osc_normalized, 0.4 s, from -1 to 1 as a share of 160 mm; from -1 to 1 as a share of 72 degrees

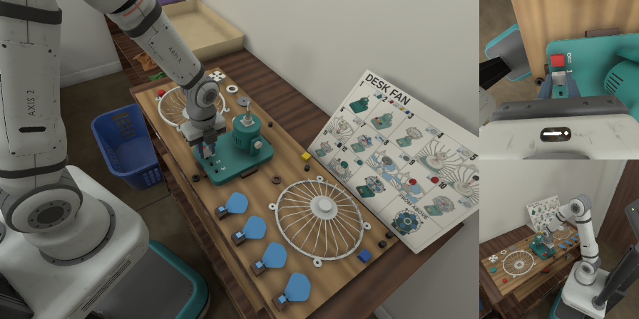R 424 -84 79, 0 0 -100, 93 -38 0, 25. Base. Camera 54 -438 674, 53 34 -78, 57 -82 3

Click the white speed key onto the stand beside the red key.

[0.000, 0.005, -0.070, 0.000, 0.000, 0.000, 0.99, 0.000, 0.000, 0.000]
